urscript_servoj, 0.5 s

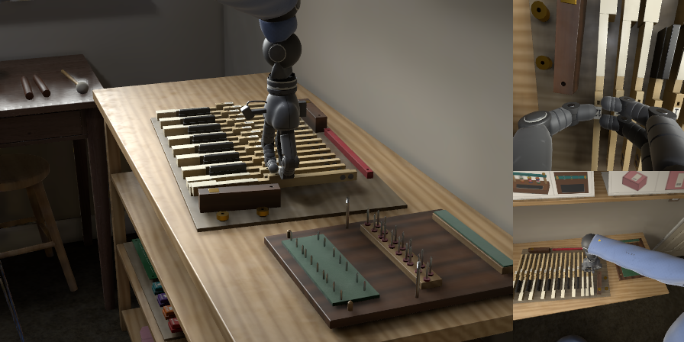R joints 107 47 -123 102 -68 7 59, 760 -349 50, 0 0 -100, 10 100 0, 5, tips 0 -15 159, 15 13 160, -15 13 160. Torso joints 678. Base. Camera 173 -1884 714, 30 88 -37, 94 -33 -1
servoj([1.8711, 0.8142, -2.1409, 1.7884, -1.1896, 0.1167, 1.0364])
rq_move(246)
set_thumb([0.000, -0.015, 0.159])
set_index([0.015, 0.013, 0.160])
set_middle([-0.015, 0.013, 0.160])
set_torso([0.678])
set_base([0.000, 0.000, 0.0000])

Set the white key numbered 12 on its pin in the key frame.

servoj([1.9566, 0.8885, -2.1583, 1.7319, -1.2520, 0.1833, 0.8866])
rq_move(254)
set_thumb([0.000, -0.008, 0.155])
set_index([0.015, 0.007, 0.157])
set_middle([-0.015, 0.007, 0.157])
set_base([0.000, 0.000, 0.0002])
